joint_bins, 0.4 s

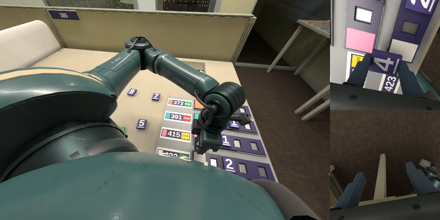R joints 94 45 -95 76 -87 88 -91, 551 -296 111, 1 -1 -100, -85 -53 0, 72. L joints 84 32 -90 131 -95 91 41, 298 79 78, 0 1 -100, -84 -54 -1, 48. Torso joints 284. Base. Head 42 49. Camera 87 52 458, 48 44 -76, 67 -74 0

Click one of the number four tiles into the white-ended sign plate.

128 128 128 128 128 128 128 166 122 84 123 99 120 127 143 88 128 128 128 128 128 128
